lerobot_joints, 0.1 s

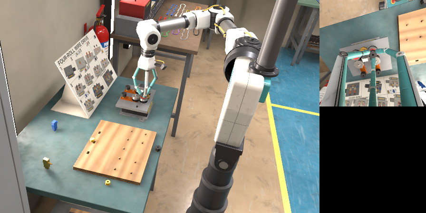R joints 92 72 -101 111 -93 82 168, 419 -314 120, -1 0 -100, 62 79 -1, 19, tips 0 -15 199, 16 7 199, -12 10 199. Torso joints 433. Camera 85 879 918, 17 -80 -57, -95 -29 12
{"j1.pos": 92.3, "j2.pos": 71.9, "j3.pos": -101.3, "j4.pos": 111.5, "j5.pos": -93.0, "j6.pos": 81.7, "j7.pos": 167.9, "grip.pos": 11, "thumb_x.pos": 0.0, "thumb_y.pos": -15.3, "thumb_z.pos": 199.0, "index_x.pos": 15.7, "index_y.pos": 6.5, "index_z.pos": 199.2, "middle_x.pos": -12.0, "middle_y.pos": 9.5, "middle_z.pos": 199.1, "t1.pos": 432.9}

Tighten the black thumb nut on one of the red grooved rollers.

{"j1.pos": 92.4, "j2.pos": 72.0, "j3.pos": -101.2, "j4.pos": 111.5, "j5.pos": -92.9, "j6.pos": 81.8, "j7.pos": 168.0, "grip.pos": 3, "thumb_x.pos": 0.0, "thumb_y.pos": -0.4, "thumb_z.pos": 194.0, "index_x.pos": -7.9, "index_y.pos": -1.9, "index_z.pos": 190.6, "middle_x.pos": 4.5, "middle_y.pos": -7.9, "middle_z.pos": 191.1, "t1.pos": 432.9}
